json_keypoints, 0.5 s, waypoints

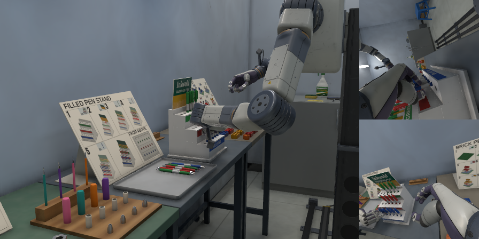R 390 -250 1072, 5 82 -57, 99 -11 -8, 30, tips 15 24 124, 24 69 126, 7 69 125, -10 40 66, -22 39 60. L 415 64 923, 63 -61 -48, 68 73 -4, 8, tips 15 -30 125, 15 -63 126, 7 -43 73, -10 -41 65, -22 -39 59. Base. Camera -65 1373 1221, 41 -89 -17, -91 -42 -1
{"right": {"points": [383.9, -348.5, 1139.9, 364.7, -247.0, 1073.9, 414.5, -252.5, 1070.0], "thumb": [15.1, 24.0, 123.9], "index": [23.6, 69.3, 125.5], "middle": [6.6, 69.3, 125.1], "ring": [-10.1, 40.2, 66.2], "little": [-21.6, 38.7, 59.9]}, "left": {"points": [340.1, 137.6, 981.1, 424.9, 74.5, 922.6, 405.7, 54.0, 923.8], "thumb": [14.8, -30.2, 124.7], "index": [15.2, -62.9, 126.0], "middle": [6.6, -43.5, 73.3], "ring": [-9.6, -40.7, 64.9], "little": [-21.9, -38.9, 58.7]}, "base": [0.0, 0.0, 0.000]}

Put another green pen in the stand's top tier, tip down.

{"right": {"points": [383.9, -348.5, 1140.0, 364.3, -246.9, 1074.0, 414.7, -252.6, 1070.0], "thumb": [15.1, 23.2, 124.8], "middle": [6.6, 69.3, 125.0], "ring": [-10.2, 40.3, 65.9], "little": [-21.4, 38.6, 59.9]}, "left": {"points": [323.4, 186.7, 994.2, 413.7, 139.4, 929.4, 398.9, 116.5, 931.2], "thumb": [14.8, -30.6, 124.7], "index": [15.1, -61.9, 126.0], "middle": [6.5, -43.5, 73.3], "ring": [-9.6, -40.8, 65.1], "little": [-21.7, -39.0, 58.8]}, "base": [0.0, -0.1, 0.000]}
